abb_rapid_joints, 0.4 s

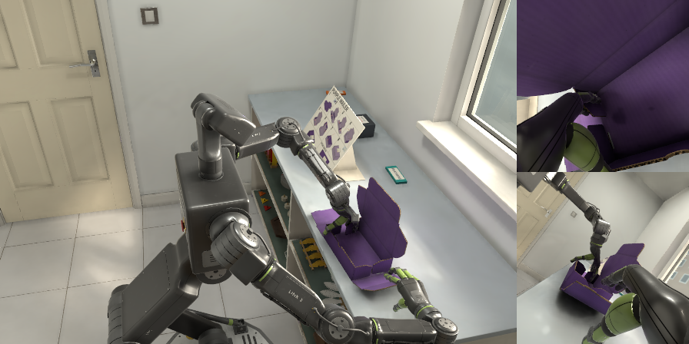R joints 48 33 -26 39 121 -100 -97, 521 -240 829, -2 69 -72, 1 72 69, 89, tips 15 -6 125, 21 96 127, 4 102 125, -13 101 122, -27 98 105. L joints 91 20 -110 93 66 -80 89, 488 88 794, -29 12 -95, -94 -24 25, 96, tips 13 16 120, 25 -116 119, 0 -114 121, -13 -109 121, -28 -107 101. Torso joints 352. Base. Camera -123 -1035 1905, 22 80 -56, 97 -25 1
T_ROB_R: MoveAbsJ [48.5,32.7,-26.3,39.3,120.6,-99.8,-96.8], vmax, fine, tool0;
T_ROB_R: g_MoveTo 89.5;
T_ROB_R: Set_thumb [14.5,-5.9,124.7];
T_ROB_R: Set_index [20.9,95.7,127.1];
T_ROB_R: Set_middle [3.9,101.5,125.4];
T_ROB_R: Set_ring [-12.6,100.7,121.9];
T_ROB_R: Set_little [-27.4,98.4,105.4];
T_ROB_L: MoveAbsJ [90.5,20.4,-109.5,93.5,66.1,-79.9,88.8], vmax, fine, tool0;
T_ROB_L: g_MoveTo 96.0;
T_ROB_L: Set_thumb [13.0,16.4,119.6];
T_ROB_L: Set_index [25.0,-115.5,119.0];
T_ROB_L: Set_middle [-0.3,-113.5,120.6];
T_ROB_L: Set_ring [-12.8,-108.7,120.7];
T_ROB_L: Set_little [-28.3,-106.8,100.7];
Set_torso [352.3];
Set_base [0.0,0.0,0.0];

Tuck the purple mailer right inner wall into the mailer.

T_ROB_R: MoveAbsJ [48.6,34.4,-25.2,38.8,120.9,-100.6,-96.3], vmax, fine, tool0;
T_ROB_R: g_MoveTo 80.8;
T_ROB_R: Set_thumb [14.7,-1.2,124.5];
T_ROB_R: Set_index [20.8,94.1,125.8];
T_ROB_R: Set_middle [4.0,93.6,125.4];
T_ROB_R: Set_ring [-12.6,94.3,121.9];
T_ROB_R: Set_little [-28.1,94.5,107.3];
T_ROB_L: MoveAbsJ [89.9,19.7,-109.8,92.0,67.1,-79.9,87.1], vmax, fine, tool0;
T_ROB_L: Set_thumb [14.8,15.2,120.2];
T_ROB_L: Set_index [21.1,-110.5,121.1];
T_ROB_L: Set_middle [3.7,-112.8,121.0];
T_ROB_L: Set_ring [-12.7,-108.8,120.7];
T_ROB_L: Set_little [-28.3,-106.8,101.0];
Set_base [0.0,-0.1,0.0];
